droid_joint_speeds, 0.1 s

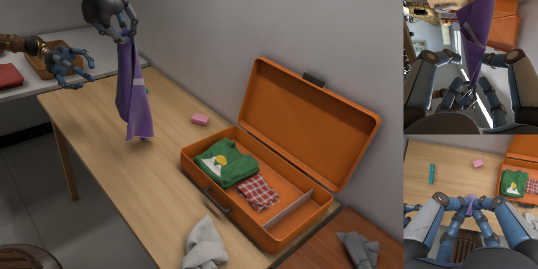R joints 26 108 -104 121 61 -68 -130, 682 25 474, 56 10 -82, -44 -80 -40, 7, tips 0 -14 175, 10 4 173, -2 12 175, -10 -5 173. L joints 92 50 -111 96 137 -52 -145, 597 224 269, 34 -93 -12, 63 32 -71, 61, tips 0 40 179, 40 0 179, 0 -40 179, -39 0 179. Torso joints 499. Base. Camera 242 -866 850, 53 59 -61, 78 -62 8

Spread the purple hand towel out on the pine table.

[0.15, 0.00, -0.01, 0.09, -0.04, 0.29, -0.39, 1.00, 0.000, 0.000, 0.000, 0.000, 0.000, 0.000, 0.000, 0.000, 0.000, 0.000, 0.000, 0.000, -0.37, -0.16, 0.36, -0.43, -0.06, -0.50, -0.04, 0.69, 0.000, 0.000, 0.000, 0.000, 0.000, 0.000, 0.000, 0.000, 0.000, 0.000, 0.000, 0.000, 0.010, 0.000, 0.000, 0.00]
